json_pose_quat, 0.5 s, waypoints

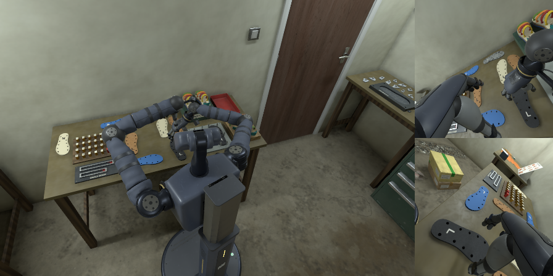R 521 -164 57, 0 0 -100, 24 97 0, 85, tips 15 -3 124, 24 97 126, 6 97 125, -10 40 66, -22 39 59. L 468 -92 259, 0 0 -100, -100 0 0, 96, tips 15 12 123, 21 -106 124, 4 -106 125, -13 -107 122, -28 -104 102. Base. Camera -463 356 1143, 57 -43 -70, -57 -82 4
{"right": {"position": [0.521, -0.164, 0.057], "rotation": [0.001, 0.123, 0.992, 0.001], "gripper": 0.085, "thumb": [0.015, -0.003, 0.124], "index": [0.024, 0.097, 0.126], "middle": [0.006, 0.097, 0.125], "ring": [-0.010, 0.040, 0.066], "little": [-0.022, 0.039, 0.059]}, "left": {"position": [0.468, -0.092, 0.259], "rotation": [0.000, 0.707, -0.707, -0.001], "gripper": 0.096, "thumb": [0.015, 0.012, 0.123], "index": [0.021, -0.106, 0.124], "middle": [0.004, -0.106, 0.125], "ring": [-0.013, -0.107, 0.122], "little": [-0.028, -0.104, 0.102]}, "base": [0.000, 0.000, 0.000]}

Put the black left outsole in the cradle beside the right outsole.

{"right": {"position": [0.524, -0.145, 0.045], "rotation": [0.003, 0.123, 0.992, 0.003], "little": [-0.021, 0.039, 0.059]}}
